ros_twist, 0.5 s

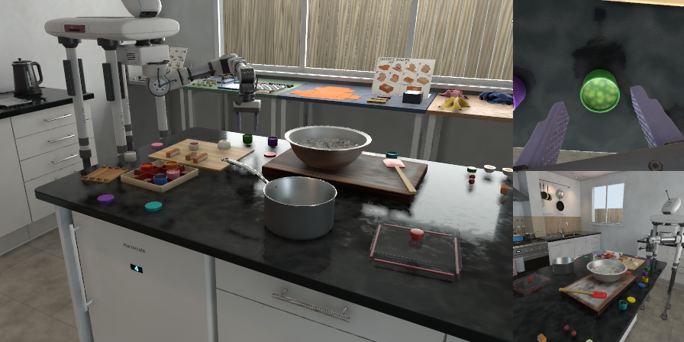R 745 -21 68, 1 0 -100, -95 -30 -1, 62. Base. Camera 1641 -1589 557, -45 82 -36, 88 48 0

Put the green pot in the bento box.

twist: {linear: {x: -0.002, y: 0.006, z: -0.063}, angular: {x: 0.00, y: 0.00, z: 0.00}}
gripper: {position: 0.062}
cmd_vel: {linear: {x: 0.000, y: 0.000}, angular: {z: 0.000}}
